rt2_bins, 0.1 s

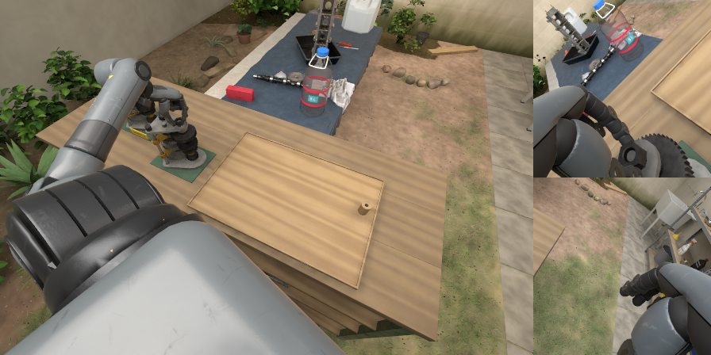R 485 -382 331, 0 0 -100, 100 0 0, 96, tips 17 -13 122, 29 106 123, 6 107 125, -18 107 121. L 350 687 211, 0 0 -100, -100 -7 0, 11, tips 18 -25 124, 25 -62 125, 6 -45 63, -14 -43 57. Base. Head 43 54. Camera 102 48 720, 43 40 -81, 68 -73 0

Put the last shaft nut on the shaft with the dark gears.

0 128 128 128 128 128 128 0 128 128 128 128 128 128 128 128 128 128 128 128 129 127 128 127 127 87 255 127 128 128 128 128 128 128 128 128 128 128 128 128 128 128 128 128
